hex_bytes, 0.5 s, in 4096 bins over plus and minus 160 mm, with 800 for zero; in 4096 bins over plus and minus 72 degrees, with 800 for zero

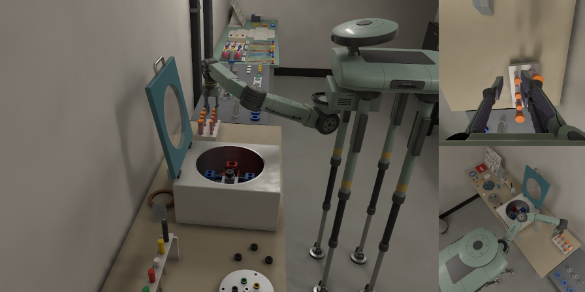R -43 834 1740, 2 100 0, -97 2 22, 34. Base. Camera 1036, 0 52 86, 100 0 0

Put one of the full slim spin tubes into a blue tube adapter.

6728819187E9808782B87800800800
